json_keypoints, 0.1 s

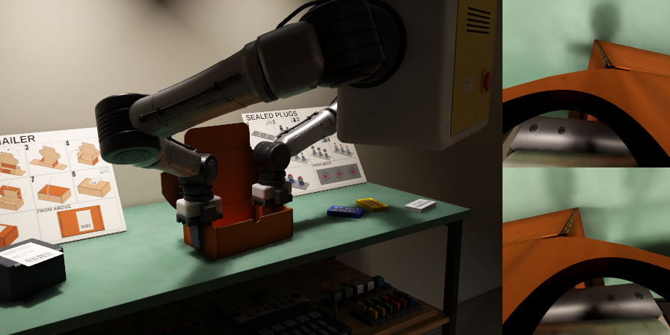R 420 -163 25, 0 0 -100, -29 -96 0, 9. L 483 48 25, 0 1 -100, -29 -96 -1, 9. Base. Camera -285 900 442, 57 -79 -21, -81 -58 -2
{"right": {"points": [419.3, -162.6, 144.8, 423.9, -149.1, 24.8, 415.4, -177.0, 24.9]}, "left": {"points": [483.0, 47.1, 145.4, 479.0, 33.8, 25.3, 487.4, 61.8, 25.5]}, "base": [0.0, 0.0, 0.000]}

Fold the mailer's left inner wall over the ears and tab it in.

{"right": {"points": [424.7, -164.2, 142.8, 427.3, -151.4, 22.8, 421.5, -177.0, 22.8]}, "left": {"points": [474.0, 50.4, 143.4, 471.2, 38.3, 23.4, 477.1, 63.9, 23.5]}, "base": [-0.1, 0.1, 0.000]}
